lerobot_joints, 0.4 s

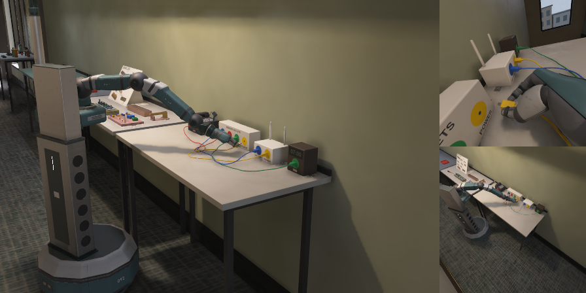R joints 69 76 52 -9 70, 395 -777 45, 74 -35 -57, -47 -88 -6, 6, tips 15 32 125, 16 60 126, 7 45 62. Torso joints 659. Base. Camera -1370 -2009 683, 76 58 -29, 60 -80 0
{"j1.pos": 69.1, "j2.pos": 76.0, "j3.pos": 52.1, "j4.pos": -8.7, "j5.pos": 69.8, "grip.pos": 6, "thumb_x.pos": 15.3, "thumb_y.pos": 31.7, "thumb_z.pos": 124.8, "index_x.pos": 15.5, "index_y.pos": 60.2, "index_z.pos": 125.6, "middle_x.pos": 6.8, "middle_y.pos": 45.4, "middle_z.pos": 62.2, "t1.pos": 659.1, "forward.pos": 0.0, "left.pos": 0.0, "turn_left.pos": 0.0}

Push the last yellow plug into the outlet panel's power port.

{"j1.pos": 65.1, "j2.pos": 75.0, "j3.pos": 54.0, "j4.pos": -9.6, "j5.pos": 70.0, "grip.pos": 0, "thumb_x.pos": 15.6, "thumb_y.pos": 40.8, "thumb_z.pos": 122.1, "index_x.pos": 16.7, "index_y.pos": 51.4, "index_z.pos": 122.7, "middle_x.pos": 6.8, "middle_y.pos": 45.4, "middle_z.pos": 63.2, "t1.pos": 659.1, "forward.pos": -0.4, "left.pos": 0.0, "turn_left.pos": -3.5}
